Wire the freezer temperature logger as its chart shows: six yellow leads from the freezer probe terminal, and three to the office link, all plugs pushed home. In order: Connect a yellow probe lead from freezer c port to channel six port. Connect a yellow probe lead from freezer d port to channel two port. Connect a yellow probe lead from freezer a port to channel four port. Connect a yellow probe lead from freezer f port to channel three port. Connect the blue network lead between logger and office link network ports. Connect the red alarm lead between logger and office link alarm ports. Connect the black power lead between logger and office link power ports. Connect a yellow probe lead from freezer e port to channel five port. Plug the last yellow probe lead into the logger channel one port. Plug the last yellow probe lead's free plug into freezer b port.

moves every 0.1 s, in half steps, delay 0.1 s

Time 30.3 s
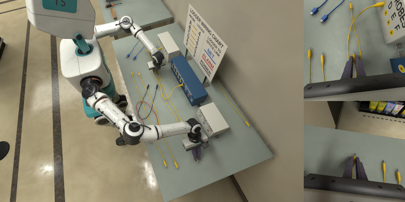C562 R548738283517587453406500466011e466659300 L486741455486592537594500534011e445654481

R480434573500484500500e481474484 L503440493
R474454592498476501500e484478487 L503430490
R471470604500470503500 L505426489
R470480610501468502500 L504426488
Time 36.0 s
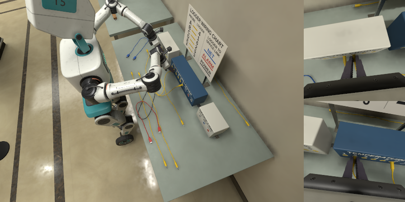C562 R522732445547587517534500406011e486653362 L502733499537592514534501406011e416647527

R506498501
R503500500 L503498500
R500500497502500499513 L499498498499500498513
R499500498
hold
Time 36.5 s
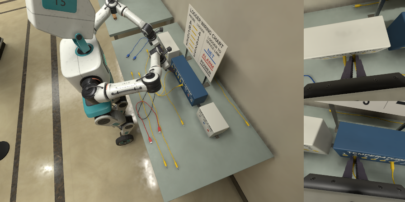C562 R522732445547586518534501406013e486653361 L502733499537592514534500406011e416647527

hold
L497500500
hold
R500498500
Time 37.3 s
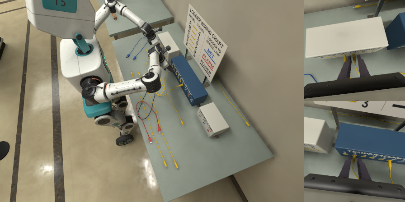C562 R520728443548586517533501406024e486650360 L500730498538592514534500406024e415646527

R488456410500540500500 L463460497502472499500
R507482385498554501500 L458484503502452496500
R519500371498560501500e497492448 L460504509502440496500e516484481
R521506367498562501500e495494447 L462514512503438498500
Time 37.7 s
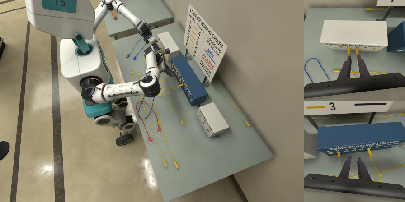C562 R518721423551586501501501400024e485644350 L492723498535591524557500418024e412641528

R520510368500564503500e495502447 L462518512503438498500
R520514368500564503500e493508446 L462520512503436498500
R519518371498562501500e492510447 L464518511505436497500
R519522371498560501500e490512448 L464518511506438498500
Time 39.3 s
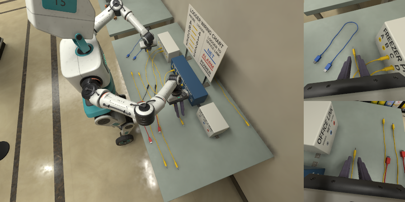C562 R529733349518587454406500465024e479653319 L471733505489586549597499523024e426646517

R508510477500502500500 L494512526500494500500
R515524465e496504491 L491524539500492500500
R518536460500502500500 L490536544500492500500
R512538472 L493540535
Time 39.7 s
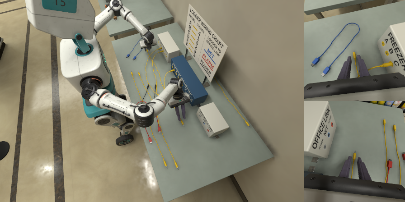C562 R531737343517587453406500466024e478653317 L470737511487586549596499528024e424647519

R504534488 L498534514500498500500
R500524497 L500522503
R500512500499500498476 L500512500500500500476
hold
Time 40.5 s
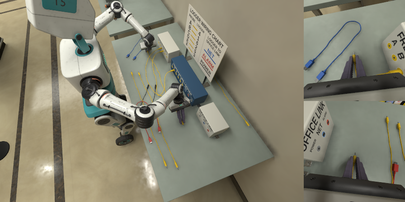C562 R532743340517586453406500466011e478656317 L469743514485586548596500529011e424652521

hold
R500488503 L500490497
R497470510 L501478494
R495444523500494500500 L503458490500504500500e496472498
R489424537500488500500 L505438487500508500500e492462499
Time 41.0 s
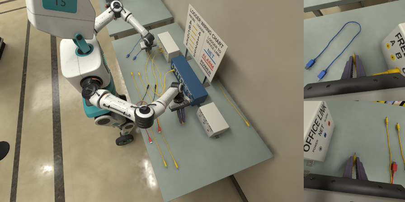C562 R532740341518586453406501466011e478655317 L469741513486586548596500529011e424651521

R482424562500474500500 L509436491500526500500e483458504
R478436584498458501500 L512446499500546500500
R477452599498444501500 L513464508500558500500
R475464606500438503500 L512482514501562502500
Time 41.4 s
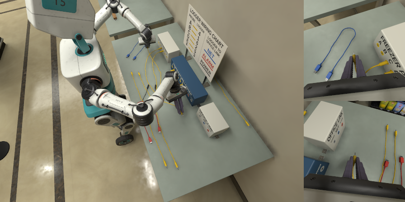C562 R529725354527586457415501448011e478648318 L471728512496586550600499510011e420642522

R473472610501436502500e506478525 L510492515501564502500
R475478613500436500500e507478527 L510494515500564500500
R475486613500434500500e509484533 L510494515498564501500
R473494615501434502500e509490530 L512492516500564500500
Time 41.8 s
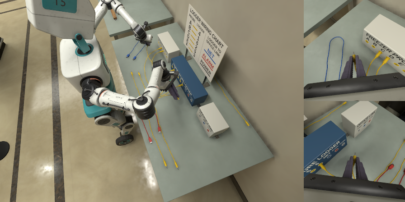C562 R523718378543586474448500414011e479644324 L474726515519586547593500462011e409640530

R473504615501434502500e511500529 L512492514500566500500
R474514612501434502500e510504532 L512494514500564500500e418530541
R477524609502436499500e511510534 L516500516500562500500
R482530606502440499500e513516535 L522508521500560500500
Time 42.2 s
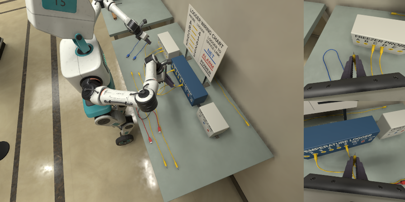C562 R518719403550587497496499400011e482643332 L476724518539586532564500423011e392643538

R501540588501452502500e513522532 L531522520500546500500
R522550565501468502500 L537536518500526500500
R529550538503484500500 L534538513500512500500
R529538516 L524528510
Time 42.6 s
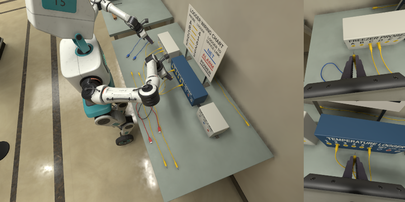C562 R517727423547587515532499405011e485647340 L483728522547586518535500406011e386648541

R518520504 L511512505
L503502500
R502502499 L500500500
hold
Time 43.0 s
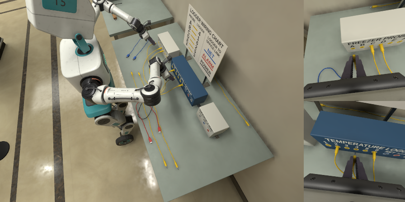C562 R521733425547587517534500406011e486651342 L486732523548586517534500406011e389649540

hold
hold
R508496501 L507500503501500502500
R517494503 L516500506
R521498505498500501500 L519500506
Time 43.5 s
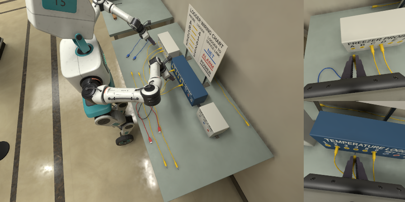C562 R522732425547586517534500406011e486651342 L486732523547587517534500406011e390649540

R521500505 L520500508
R521500509 L521498509
R527496508500500497500 L526496509500500497500
R529494509502500496500 L530494511
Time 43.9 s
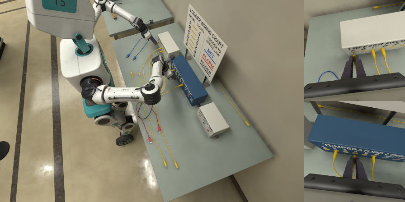C562 R526732426546587516534500406011e486651344 L490732525546587517534500406011e393649539

R527492508 L527492510
R529494509503500493500 L530492511503500493500
R531496510 L530496511
R531498510 L530500511
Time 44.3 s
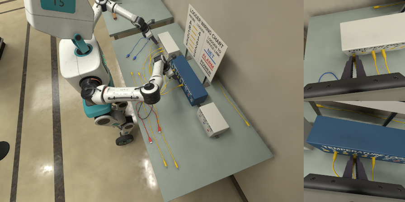C562 R527732427545588516535499406011e486652345 L492732525545588517534501406011e395649538

R527500508 L526500509
R529498509 L527498510
R527496508 L527496510
R518496504 L516496506
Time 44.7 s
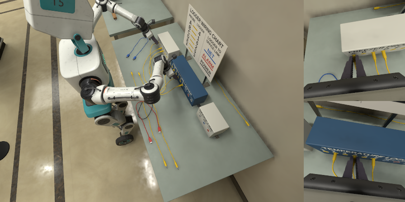C562 R528732427545588516534499406011e486652346 L492732526545587517534501406011e396649538

R508498501e498492494 L507498503501500494500
R506498501 L504498502
hold
hold
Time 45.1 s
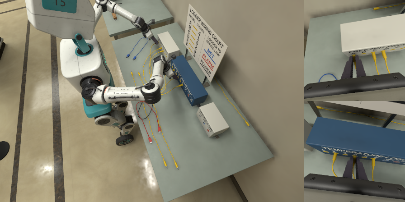C562 R528732427547587517534500406011e486651345 L492732526546587517534501406011e395649539

R504498499 L503498500
R500498497500500500513 L500500500500500497513
hold
L497500500
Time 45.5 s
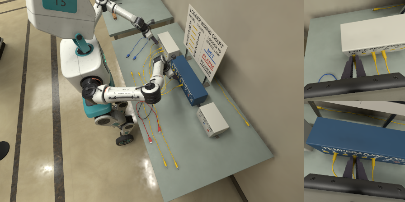C562 R528732427547587517535500406011e486651345 L492732526547586517534500406012e394649539

R499500498
hold
hold
R497498500 L500498500
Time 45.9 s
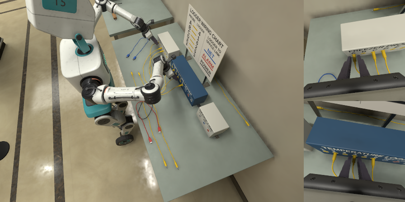C562 R528732427547587517534500406024e486651344 L492732526547586517534500406024e394650539

R493486497 L496492498
R484470492500502500500 L492484496
R473452472500506500500 L484470492e484482502
R467442447500514500500 L475458486501498502500
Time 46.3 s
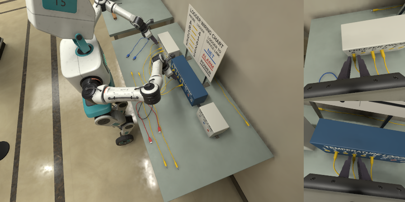C562 R525728425547587516533500406024e486649343 L491730525547586517534500406024e393649539

R476458414500524500500 L468456469500492503500
R486482390500534500500e478484427 L465462454498486504500
R494498377500540500500 L466474438499480506500
R495500376498540501500 L468486427497474507500
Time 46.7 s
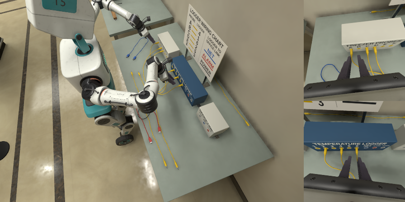C562 R520720406550586507514500401024e482644330 L484721517545587520541500409024e389644539

R495502376498540501500 L471496420496470508500
R495504376498542501500e466508431 L469500419496470508517
R495506376498542501500e461510432 L469502419495470506500e563472461
R495506376498540501500e457516432 L468504420495470506500
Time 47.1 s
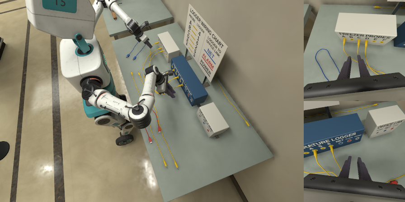C562 R519721379550586492483500401024e475646314 L477720500535590527560501420024e400639534

R494508374498540501500e453520433 L468506420495472506500
R495508376499540498500e450522440 L469508419495472506500
R494510377497540500500 L468510420493470505500
R495510379498540501500 L468512420493470505500
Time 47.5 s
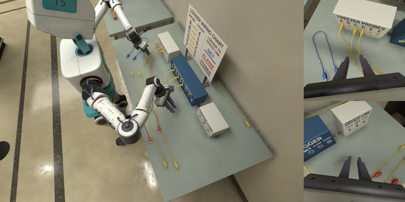C562 R518722355546586479458500409024e464650298 L471721484526592530574501433041e414635524

R495512379500540500500 L469514422493470505500
R494514377500538500500 L471516420493470505500
R494516377498538501500 L471518420492472503500
R495518379497540500500 L469520422492472503500
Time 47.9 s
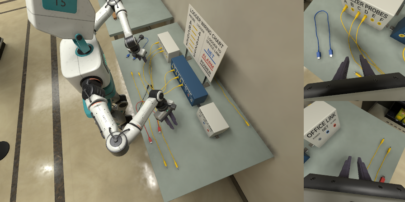C562 R516725324536587466431500428024e451658287 L463724465515594530588501453041e426635512

R495518379497540500500 L470522423492472503500
R495520379500538500500 L471524425492474503500
R495520386500536500500 L474522435494476502500
R495518396497534500500 L477518447494480502500
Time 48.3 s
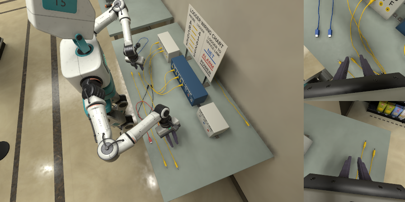C562 R515730298524587457413500451024e441663282 L456729448507596528596501472041e435639500

R497512423497526500500 L486512463496486501500
R498508452499516498500 L492508479497492500500
R499504478 L497504490
hold
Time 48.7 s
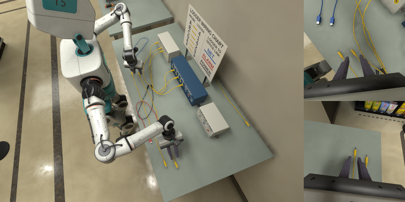C562 R514732283517586453406500467024e437664280 L453732441505596527598500481041e439641493

hold
hold
hold
R504506488 L501508512498498501500
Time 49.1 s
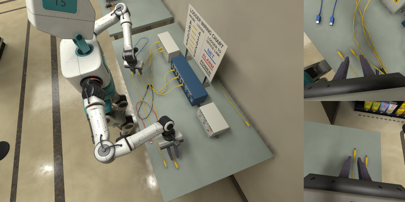C562 R514732283517586452406500466024e437664280 L453732441505596526598500481041e439641493

R510516473501498502500 L503520525e494504519
R514530461501496502500 L505536531498498501500
R516540460500494500500 L505548531499498498500
R509542474 L504544519499498498500
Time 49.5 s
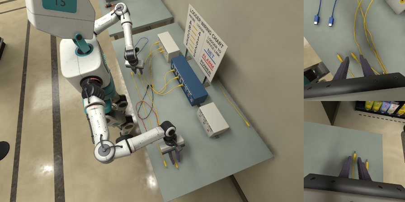C562 R516737277517587453406499465024e437664280 L454738446504597525599501483041e438642496

R503534490 L502532506
R502520499 L500520500
R500510500500500500476 L500510500500500500460
hold
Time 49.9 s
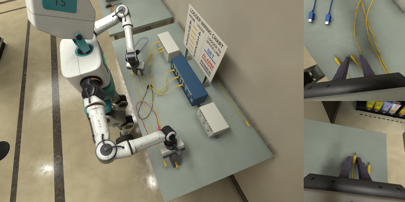C562 R517743274518587453407499463024e437664280 L454744448504597525599500484041e439647498

L500500500
hold
hold
hold
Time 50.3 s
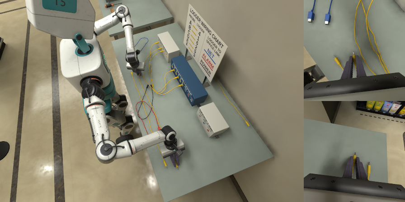C562 R517743275518587453407500463011e438664280 L455744448504597525599500484012e439647498

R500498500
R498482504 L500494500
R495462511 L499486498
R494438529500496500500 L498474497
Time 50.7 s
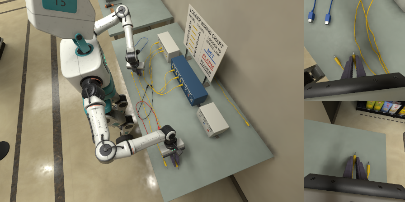C562 R517741275518587453407500463011e437664280 L455743448504597525599500484011e439647498

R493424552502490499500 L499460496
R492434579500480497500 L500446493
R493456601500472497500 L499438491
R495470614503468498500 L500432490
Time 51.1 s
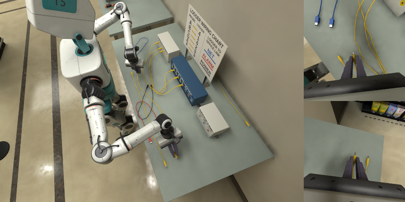C562 R515727289525586456412502453011e434665279 L454733446504597525599500484012e437642498

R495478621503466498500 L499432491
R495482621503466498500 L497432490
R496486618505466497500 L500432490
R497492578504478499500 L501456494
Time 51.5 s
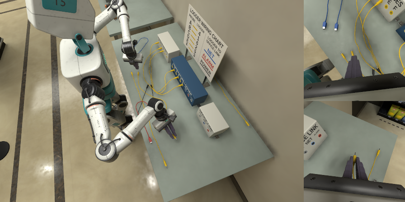C562 R515722315537586465426504432011e439663281 L454718444504597525599500483000e435635498

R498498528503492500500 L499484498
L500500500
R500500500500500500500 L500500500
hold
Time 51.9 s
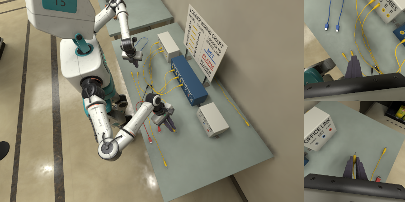C562 R514721322539587470431506428011e442662282 L454714444504597525599500484000e433632498

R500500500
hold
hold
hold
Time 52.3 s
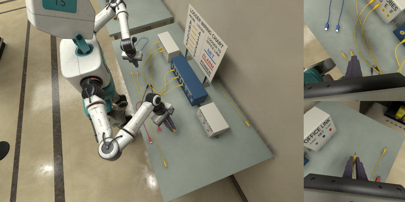C562 R514721322539587469431505428011e442662282 L454714444504597525599500484000e433632498

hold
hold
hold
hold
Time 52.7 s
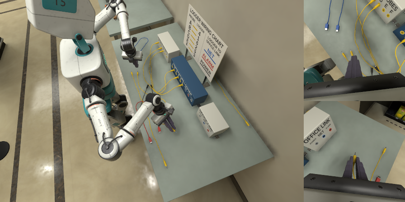C562 R514721322539587469431505428011e442662282 L454714444504597525599500484000e433632498

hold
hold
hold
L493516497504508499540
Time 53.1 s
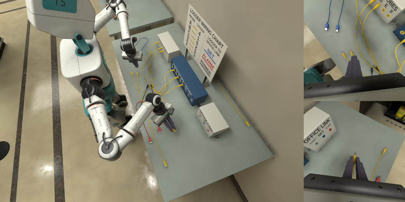C562 R514721322539587469431505428011e442662282 L454714444504597525599500484000e433632498

L487534495508518497540
L477560492512532496540
L470574489517542496537
L473564490515536494500
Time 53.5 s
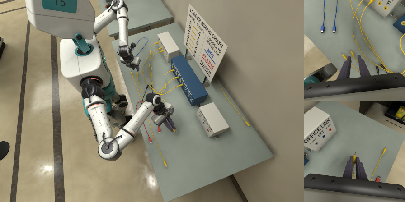C562 R514721322539587469431505428011e442662282 L450724443511595531594500466037e436634494

L483544493509524496500
L492522499503512498500
hold
hold
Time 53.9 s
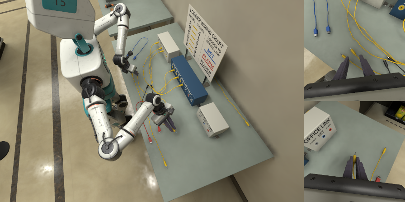C562 R514721322539587469431505428011e442662282 L447732441519592534588500452041e440637486

hold
L505508511
L513518525
L519532533
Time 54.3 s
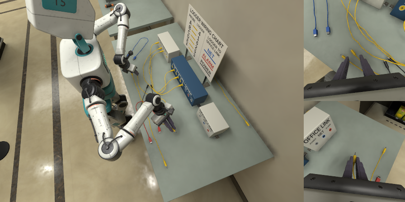C562 R514721322539587469431506428011e442662282 L448733443519592534588500452041e440638487

L518542536
L511542522
L503534508
L500520500
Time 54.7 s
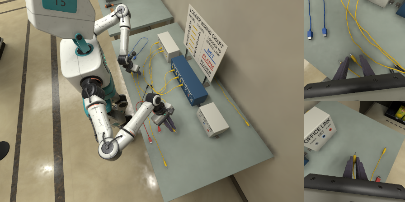C562 R514721322539587469431505428011e442662282 L451742449519592534588500452041e440642492

L502508499
L500504500
hold
hold
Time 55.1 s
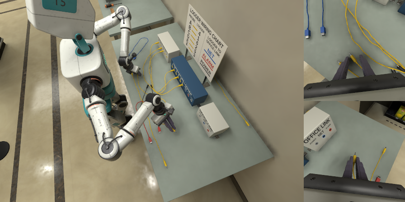C562 R514721322539587469431505428011e442662282 L451744449519592534588500452041e441644491

L500500500500500500460
hold
hold
hold
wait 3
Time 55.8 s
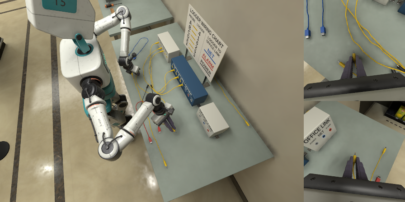C562 R514721322539587469431505428011e442662282 L451744449519592534588500452012e441644491

hold
R500498510500498500500 L500496500
R498494526502492499500 L499488498
R498490553502484499500 L497474495
